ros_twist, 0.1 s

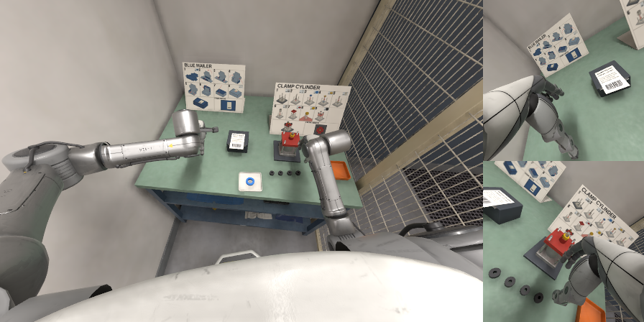R 546 -379 148, 0 0 -100, 99 -16 0, 58, tips 13 14 134, 25 91 136, 7 85 135, -11 44 71. L 643 82 209, 0 0 -100, -100 0 0, 104, tips 9 10 133, 25 -112 135, 6 -113 135, -11 -113 131. Base. Camera 127 -12 755, 57 -9 -81, -16 -99 0

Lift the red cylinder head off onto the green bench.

right_twist: {linear: {x: 0.153, y: 0.006, z: 0.144}, angular: {x: 0.00, y: -0.03, z: -0.03}}
right_gripper: {position: 0.040}
right_thumb: {thumb_x: 0.000, thumb_y: 0.027, thumb_z: 0.000}
right_index: {index_x: 0.000, index_y: -0.037, index_z: 0.001}
right_middle: {middle_x: 0.000, middle_y: 0.000, middle_z: 0.000}
right_ring: {ring_x: 0.000, ring_y: 0.000, ring_z: 0.000}
left_twist: {linear: {x: 0.000, y: 0.000, z: 0.000}, angular: {x: 0.00, y: 0.00, z: 0.00}}
left_gripper: {position: 0.104}
left_thumb: {thumb_x: 0.000, thumb_y: 0.000, thumb_z: 0.000}
left_index: {index_x: 0.000, index_y: 0.000, index_z: 0.000}
left_middle: {middle_x: 0.000, middle_y: 0.000, middle_z: 0.000}
left_ring: {ring_x: 0.000, ring_y: 0.000, ring_z: 0.000}
cmd_vel: {linear: {x: 0.000, y: 0.000}, angular: {z: 0.00}}
